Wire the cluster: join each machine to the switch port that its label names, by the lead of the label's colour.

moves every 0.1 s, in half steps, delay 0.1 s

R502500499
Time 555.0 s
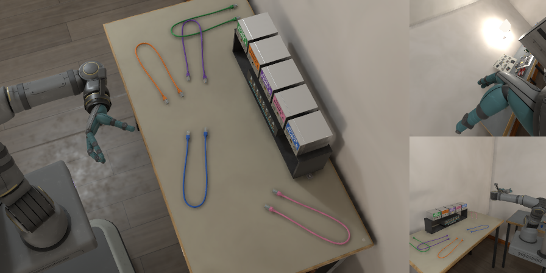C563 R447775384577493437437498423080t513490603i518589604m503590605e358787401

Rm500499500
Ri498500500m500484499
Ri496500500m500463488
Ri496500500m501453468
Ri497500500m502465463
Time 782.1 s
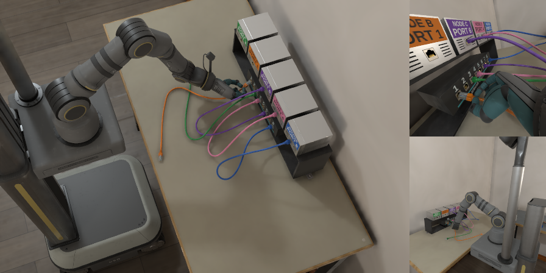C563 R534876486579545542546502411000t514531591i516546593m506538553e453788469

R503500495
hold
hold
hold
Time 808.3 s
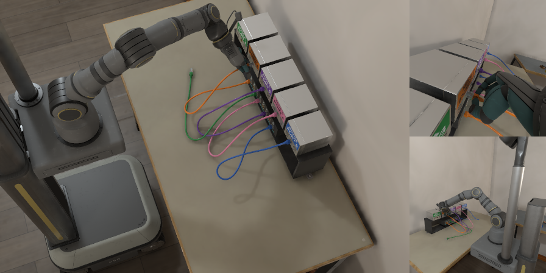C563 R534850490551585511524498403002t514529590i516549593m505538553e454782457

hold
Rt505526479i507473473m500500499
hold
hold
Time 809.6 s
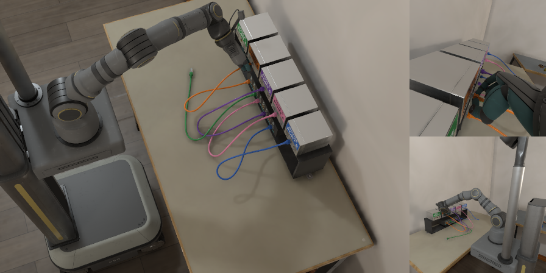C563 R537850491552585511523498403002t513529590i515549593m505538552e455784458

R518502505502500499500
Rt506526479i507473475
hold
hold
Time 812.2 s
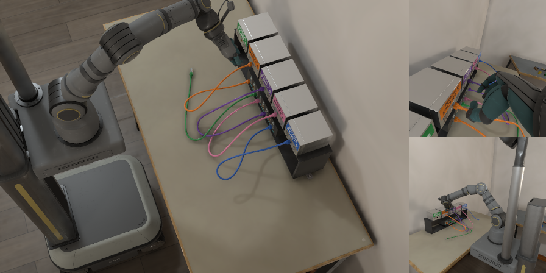C563 R528836488553584511523498403012t514522591i514557592m505536562e446772452

hold
hold
R497498497498496491500
R492496497494492484500i500499500
R485492498488484471500
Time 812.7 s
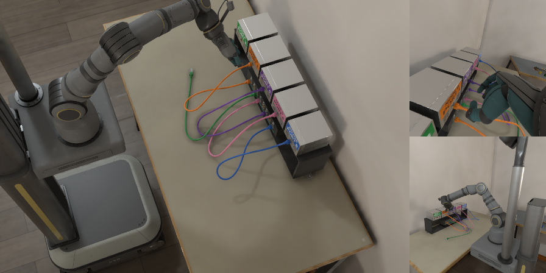C563 R527836488556582511525496403011t515522591i514557592m505536562e445771452

R479492500483476462500
R469492504482464455500
R457494509483452454500
R444498515486440459500
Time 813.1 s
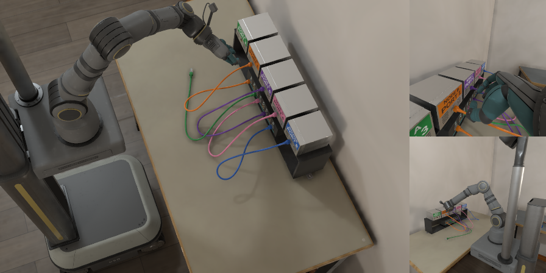C563 R523834489572567516540478411011t515522591i514556592m505536562e438765452

R436504521488430468500
R433508530491426484500
R434510537493424498500
R442506543493424514500
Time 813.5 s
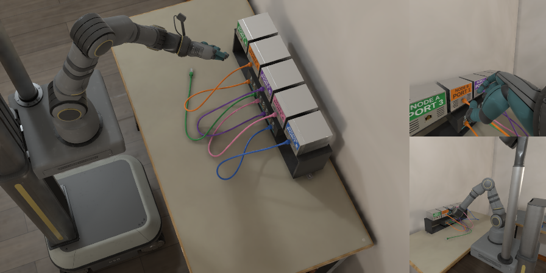C563 R511835494568559543569466436011t515522591i514556592m505536562e427759449

R450506544493426525500
R453518534492432536500
R449538518490442540500
R453576501492458536500
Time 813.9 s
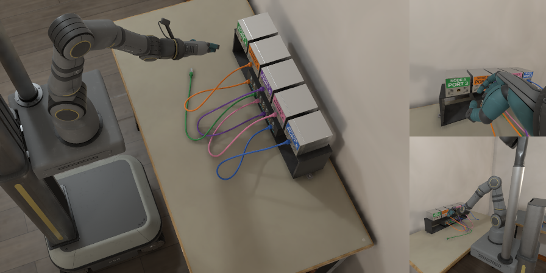C563 R501838501534571562594479472011t515522591i514556592m505536562e417756445

R458606492493472528500
R467628489494482521500e600532486
R469632490496484517500
R472622490496488514500
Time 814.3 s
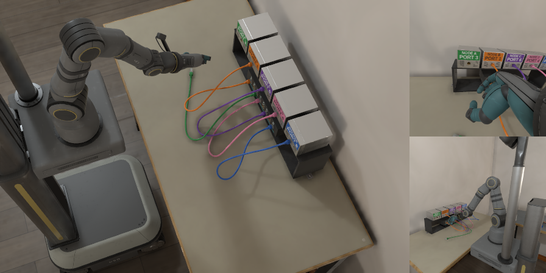C563 R493859500514577563599493486011t515522591i514556592m505536562e430760443

R474608491498490513500
R479584492498492510500
R486562493498494507500
R493534495498496504500
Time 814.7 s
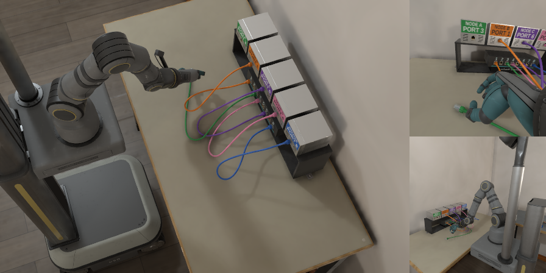C563 R489875498506578562600499492011t515522591i514556592m505536562e444769442

hold
hold
hold
R503512513t500499500i500502500
R503524527500498500500
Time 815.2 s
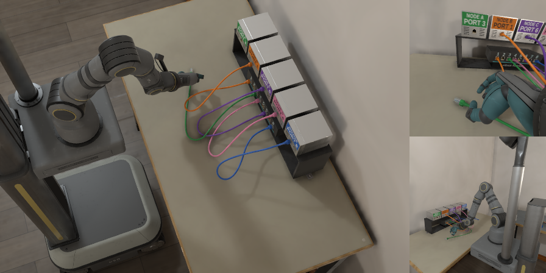C563 R488877498504579562600500493011t515522591i514556592m505536562e446770442

R505540539
R505546539500498500500
R505544530
R502536520499498498500
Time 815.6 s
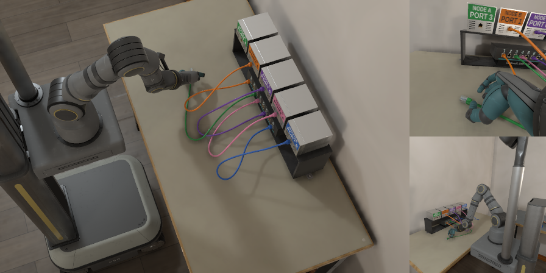C563 R489884505504579562600500494013t514522591i514558592m505536562e453778446

hold
hold
hold
R500500500
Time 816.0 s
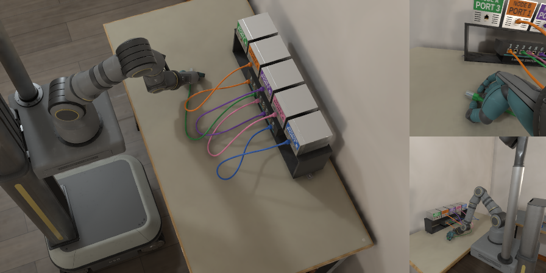C563 R489887506504579561600499495013t514522591i514558592m505536562e455780448

hold
hold
R502500499
hold
